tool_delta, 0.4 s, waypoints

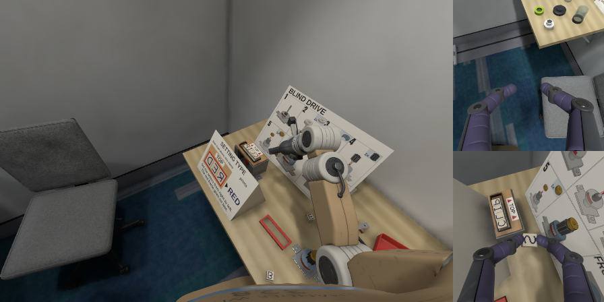R 189 526 454, -13 82 55, 98 4 18, 16, tips 0 -15 145, 0 18 146. L -813 449 91, -59 79 -17, -26 1 96, 37, tips 0 27 146, 0 -27 146. Base. Head -15 49. Camera 695, 0 76 65, 100 0 0

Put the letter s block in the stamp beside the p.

R575425567517509473485t500513495i500481492 L500500500500500500499t500499500i500500500 B500500500
